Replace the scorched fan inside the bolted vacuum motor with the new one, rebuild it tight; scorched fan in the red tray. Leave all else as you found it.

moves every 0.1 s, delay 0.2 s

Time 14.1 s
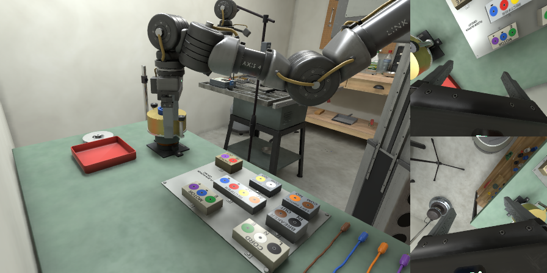C524 R520537500500600500500500400110e547449550 L482558392500600500500500400110e555522380

hold
B500500503
B500500510
B500500520
L500500498 B500500531
R499499497 B500500540
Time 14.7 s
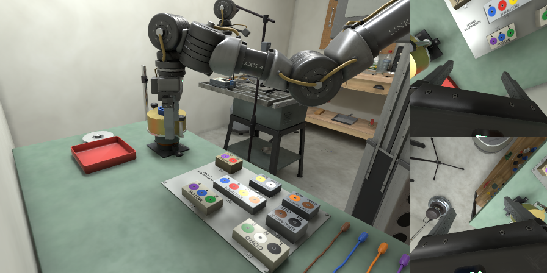C524 R518537497500600500503500400110e543449547 L483558388500600500503500400110e557522377

B500500549
L501500498 B500500556
B500500563
R501500499 L501500499 B500500569
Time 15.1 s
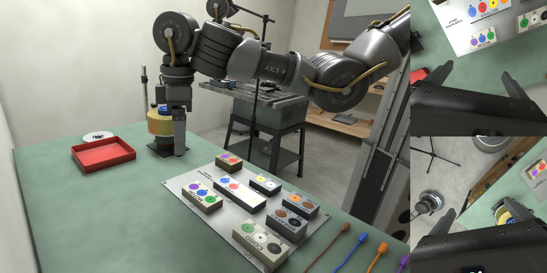C524 R509537478500600500517500402110e528449532 L491558365500600500517500402110e566522365

B500500574
B500500577
B500500580
B500500581
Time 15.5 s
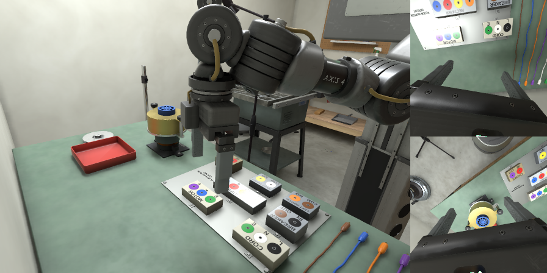C524 R502537448500600500538500408110e508449504 L509558333500600500538500408110e582522350

B500500579
B500500578
B500500576
B500500570
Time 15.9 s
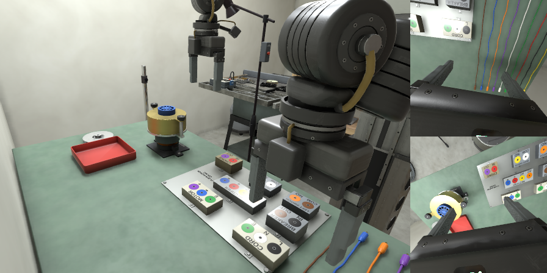C524 R502537413500600500560500420110e494449470 L536558304500600500560500420110e603522338

B500500564
B500500560
B500500552
B500500543
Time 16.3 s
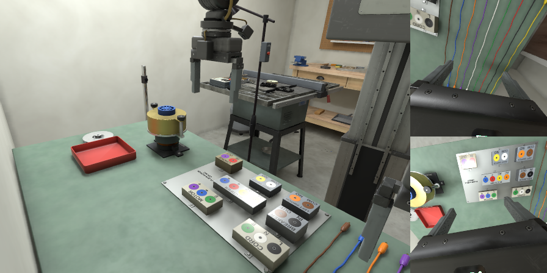C524 R509537386500600500575500433110e489449439 L564558285500600500575500433110e622522332

R499500501 L499499501 B500500533
R499500502 B500500524
B500500514
R499500502 L498500502
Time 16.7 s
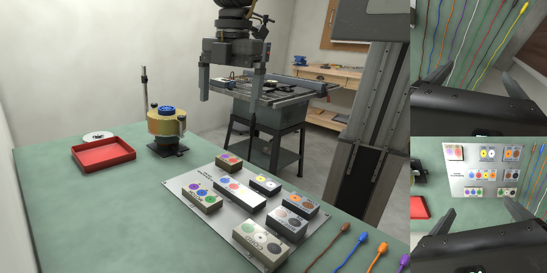C524 R514537372500600500581500442110e489449423 L580558278500600500581500442110e633522331

hold
hold
hold
hold
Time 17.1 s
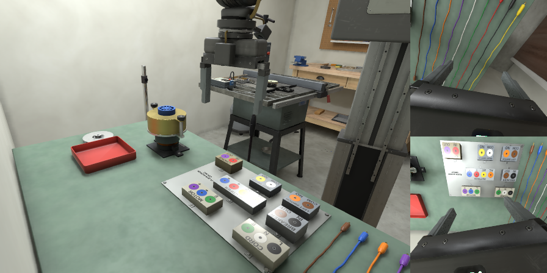C524 R514537371500600500582500442110e489449422 L581558278500600500582500442110e634522331

hold
B500500504
B500500512
B500500524
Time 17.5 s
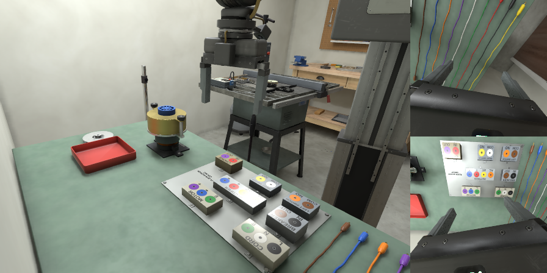C524 R514537371500600500582500443110e489449422 L581558277500600500582500443110e634522331

B500500535
L503501498 B500500545
R502499498 B500500554
R502500498 B500500563
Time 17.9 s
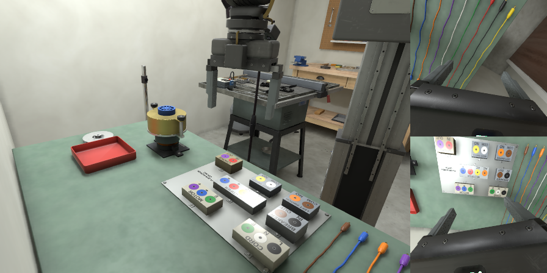C524 R521537359500600500587500451110e491449407 L596558272500600500587500451110e643522330

B500500569
L501499500 B500500573
R501499500 B500500576
B500500577
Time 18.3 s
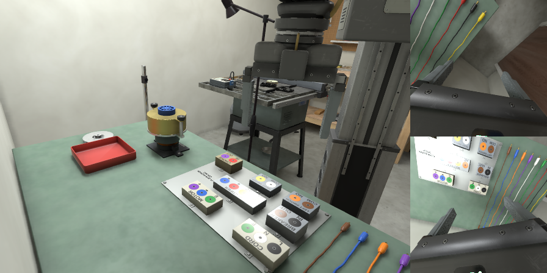C524 R538537335500600500595500470110e499449376 L630558266500600500595500470110e664522333

L501500501 B500500580
B500500578
B500500575
B500500570
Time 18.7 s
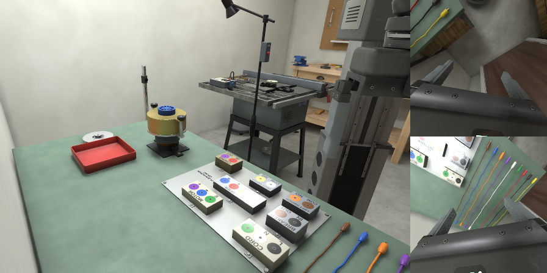C524 R564537314500600500600500493110e516449345 L669558268500600500600500493110e686522341

B500500563
B500500556
L498499500 B500500546
R498500501 B500500537
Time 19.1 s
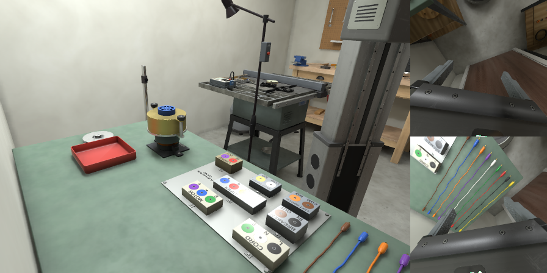C524 R588537301500600500599500513110e535449321 L700558277500600500599500513110e703522352

B500500526
B500500516
R498500501 L498500500 B499500505
B494500495
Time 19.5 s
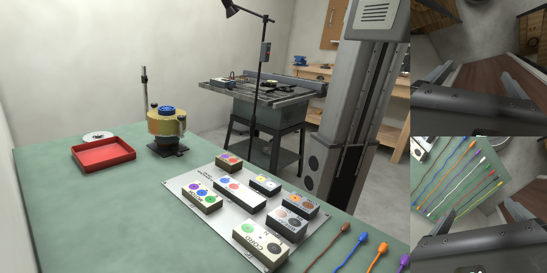C524 R599537297500600500598500521110e545449313 L713558282500600500598500521110e709522357

L498499500 B486500486
B477501477
R498498504 B468501469
R497498505 L497497504 B460501463
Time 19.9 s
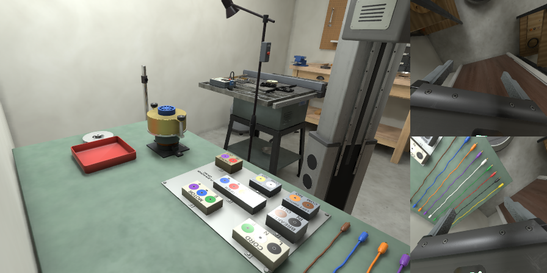C524 R594538303500600501598500518110e539449322 L707559284500600501598500518110e706522360

R498498504 B453502458
B447503450
B442503446
B437503443
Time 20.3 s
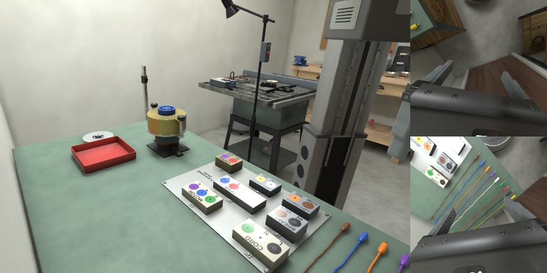C524 R574537331500600500600500505110e523449356 L683558297500600500600500505110e693522372

B434504439
B432504436
R500499502 L500499501 B430504436
B431504437
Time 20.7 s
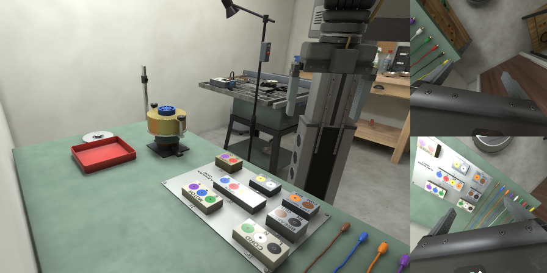C524 R553537373500600500599500486110e507449408 L654558320500600500599500486110e677522392

B431504436
B433504438
B437504442
B443503447
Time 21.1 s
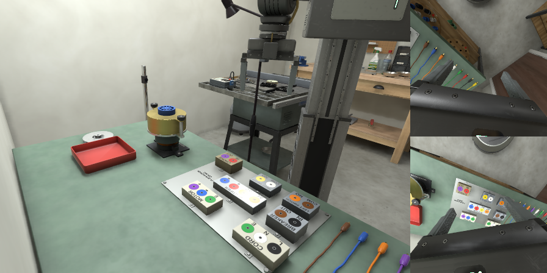C524 R540537422500600500594500467110e502449464 L629558350500600500594500467110e666522415

R501500498 B448503453
L502502497 B454502458
B461502465
R501501497 B468502472
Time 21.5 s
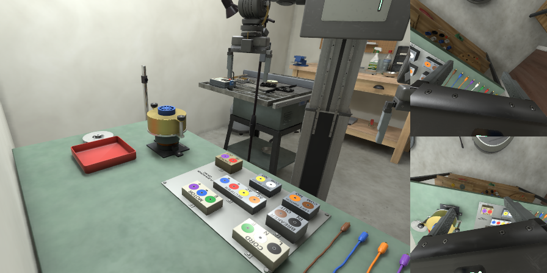C524 R536537461500600500588500453110e505449508 L614557376500600500588500453110e660522435

L500501498 B476501479
B485501489
R500500496 L501501497 B495501495
R500501495 B505501496
